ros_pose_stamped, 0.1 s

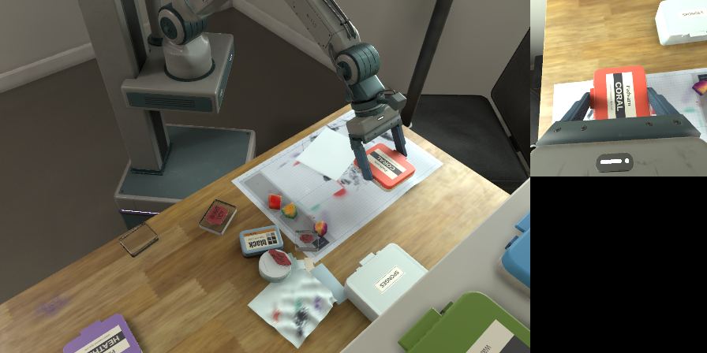R 617 -485 821, 39 -41 -83, -72 -69 0, 100. Camera 416 -1145 1495, -6 66 -75, 99 10 1
pose: {position: {x: 0.6172, y: -0.4855, z: 0.8206}, orientation: {x: 0.878, y: -0.377, z: 0.272, w: 0.115}}
gripper: {position: 0.1001}

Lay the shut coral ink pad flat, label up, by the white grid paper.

pose: {position: {x: 0.6504, y: -0.4594, z: 0.8004}, orientation: {x: 0.895, y: -0.334, z: 0.277, w: 0.102}}
gripper: {position: 0.0941}
